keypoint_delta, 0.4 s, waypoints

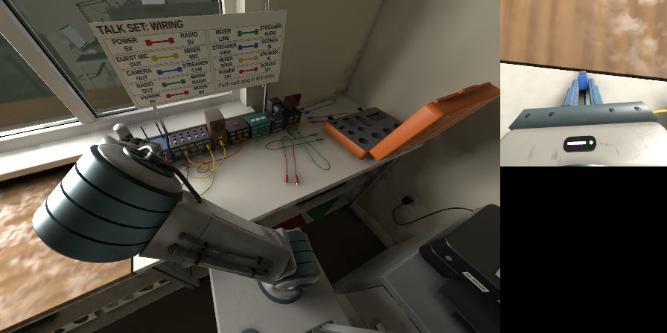R -388 532 284, -40 87 -29, -59 0 81, 18. Base. Camera 547, 0 75 66, 100 0 0

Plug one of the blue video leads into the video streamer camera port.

R500460500489500515509500487 B500500500
